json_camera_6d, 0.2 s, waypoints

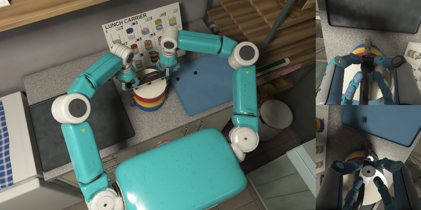R 46 -168 1123, -1 43 90, -8 90 -43, 32, tips 0 -23 123, 24 0 123, 0 23 123, -23 0 123. L -134 -98 1089, -1 44 90, -96 -26 12, 33, tips 0 23 123, 23 0 123, 0 -23 123, -23 0 123. Base. Camera 1156, 0 -44 -90
{"right": {"position": [0.046, -0.168, 1.123], "rotation": [0.997, 0.071, -0.028, -0.077, 0.898, -0.432], "gripper": 0.032, "thumb": [0.000, -0.023, 0.123], "index": [0.024, 0.000, 0.123], "middle": [0.000, 0.023, 0.123], "ring": [-0.023, 0.000, 0.123]}, "left": {"position": [-0.134, -0.098, 1.089], "rotation": [-0.281, 0.861, -0.425, -0.960, -0.255, 0.118], "gripper": 0.033, "thumb": [0.000, 0.023, 0.123], "index": [0.023, 0.000, 0.123], "middle": [0.000, -0.023, 0.123], "ring": [-0.023, 0.000, 0.123]}, "base": [0.000, 0.000, 0.000]}

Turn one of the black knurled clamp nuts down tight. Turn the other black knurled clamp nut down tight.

{"right": {"position": [0.046, -0.167, 1.125], "rotation": [0.906, -0.382, 0.184, 0.424, 0.814, -0.396], "gripper": 0.032, "thumb": [0.000, -0.022, 0.122], "index": [0.024, 0.000, 0.123], "middle": [0.000, 0.023, 0.123], "ring": [-0.024, 0.000, 0.123]}, "left": {"position": [-0.134, -0.099, 1.092], "rotation": [0.228, 0.877, -0.424, -0.974, 0.204, -0.102], "gripper": 0.032, "thumb": [0.000, 0.023, 0.124], "index": [0.023, 0.000, 0.123], "middle": [0.000, -0.023, 0.123], "ring": [-0.023, 0.000, 0.123]}, "base": [-0.001, 0.000, 0.000]}
